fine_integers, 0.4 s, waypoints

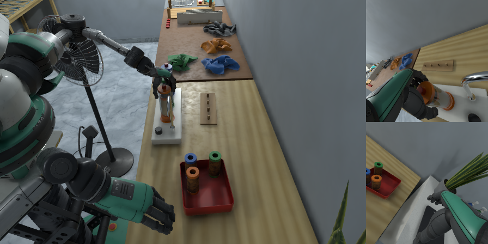R 421 -251 304, 0 0 -100, 100 0 0, 96, tips 15 -12 123, 21 106 124, 4 106 125, -13 107 122, -28 104 102. L 425 377 185, 0 0 -100, -79 -61 0, 69, tips 15 -5 125, 21 -89 126, 4 -89 126, -13 -89 122, -28 -90 109. Base. Camera 532 -521 806, -3 75 -66, 100 0 -4
42093,-25119,30403,22213,22211,-9,9600,1497,-1206,12306,2110,10566,12424,396,10633,12532,-1253,10669,12162,-2814,10436,10222,42451,37655,18487,28122,-13906,-12,6880,1491,-482,12460,2063,-8873,12570,355,-8850,12574,-1271,-8904,12174,-2809,-9026,10853,0,0,0

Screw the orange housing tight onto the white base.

42112,-25139,30400,22217,22215,-4,9600,1492,-1200,12307,2112,10562,12425,393,10631,12533,-1256,10666,12164,-2816,10434,10224,42499,37791,18487,31453,-1273,-176,5913,1491,-1182,12460,2063,-8222,12570,355,-8350,12574,-1271,-8404,12174,-2709,-8326,10953,2,-4,2
